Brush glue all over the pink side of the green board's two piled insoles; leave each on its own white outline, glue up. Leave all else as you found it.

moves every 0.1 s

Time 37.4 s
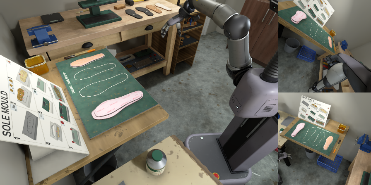C546 R548609472500600500400500495081t513490603i518589604m503590605r489590602e597569406

R500499499
hold
Ri501500500r500491501
Rm501500500r500464495
Ri502500500m502500500r502446473
Rr502456456
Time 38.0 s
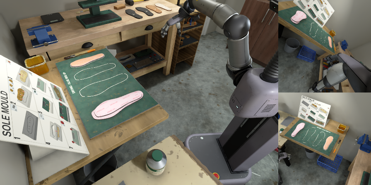C546 R548609472500600500400500495081t513490603i519589604m504590605r489554597e597569407

Rr502479460
hold
hold
Rr500500497
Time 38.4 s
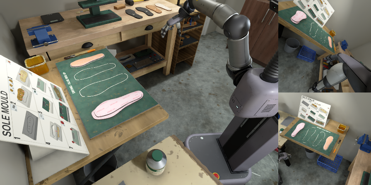C546 R548609472500600500400500495081t513489603i520589604m505590605r491533557e597569407

R501497499
R501492499e500492500
R501483499e500484500
R500475499e500476500
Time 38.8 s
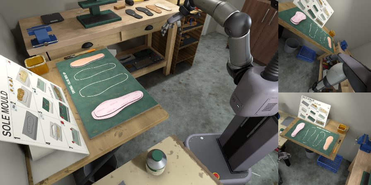C546 R548606472500600500400500495081t513489603i520589604m505590605r491533556e597567407

R500468498e501473500
R500468498e501473500
R501470499e501474500
R501473499e500475500
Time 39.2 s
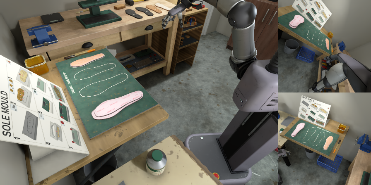C546 R548595472500600500400500495081t513489603i520589604m505590605r491533556e597558407

R500475499e500475500
R500474499e500475500
R500475499e500475500
R501475499e500475500
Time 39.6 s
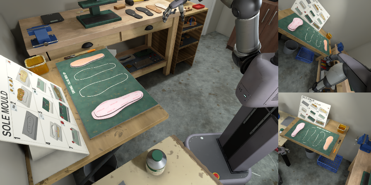C546 R548587472500600500400500495081t513489603i520589604m505590605r491533556e597549407

R501476499e500475499
R500479499e499475499
R500486498e499481499
hold
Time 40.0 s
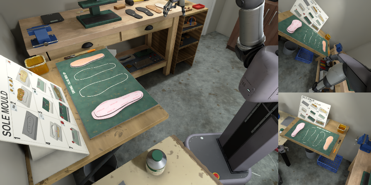C546 R548580472500600500400500495081t513489603i520589604m505590605r491533556e597541407

hold
hold
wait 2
B501498501
B504493504
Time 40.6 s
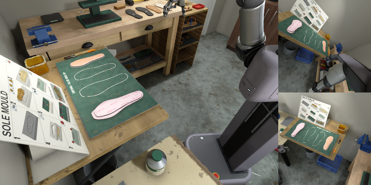C546 R548580471500600500400500495081t513489603i520589604m505590605r491533556e597540407

B508486509
B513479513
B517472518
B522465522
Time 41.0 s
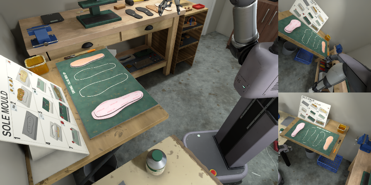C546 R540579475500600500400500492081t513489603i520589604m505590605r491533556e591540412

B525459525
B529454528
B531450532
B534445535
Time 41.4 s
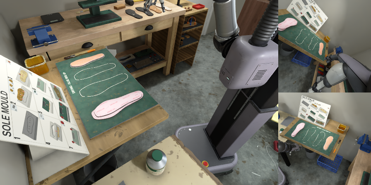C546 R520580484500600500401500484081t513489603i520589604m505590605r491533556e576540425

B536442536
B539439538
B540438539
B540437540
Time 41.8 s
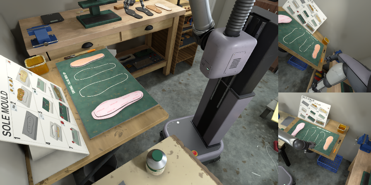C546 R492580493500600500404500473081t513489603i520589604m505590605r491533556e554540440

B540437540
B540438540
B539439539
B537441537
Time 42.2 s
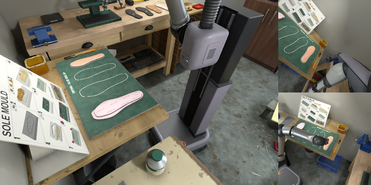C546 R466580498500600500407500464081t513489603i520589604m505590605r491533556e530540454

B535444535
B532448533
B530452530
B526457527
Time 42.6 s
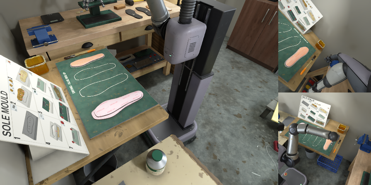C546 R436580501500600500411500454081t513489603i520589604m505590605r491533556e508540463

B523463523
B519470519
B515476515
B510483511
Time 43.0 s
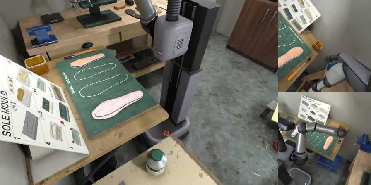C546 R420580501500600500414500449081t513489603i520589604m505590605r491533556e495540467

B506490506
hold
hold
hold
